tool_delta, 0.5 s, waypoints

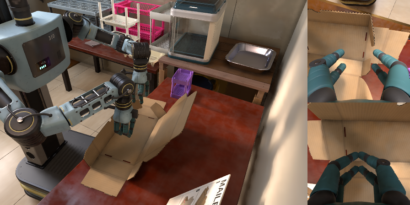R -97 628 619, -1 100 0, 31 0 95, 0, tips 18 -7 131, 19 6 131, -19 6 131, -19 -7 131. L -49 613 838, 0 99 -14, 27 13 96, 61, tips 19 38 131, 19 -39 132, -19 -38 131, -19 38 131. Base. Camera 1352, 1 61 79, 100 -2 0

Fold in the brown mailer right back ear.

R495414490489491507500t500503498i500494498m500495497r500505497 L491436552485504510501t500500500i500500500m500500500r500500500 B500500500
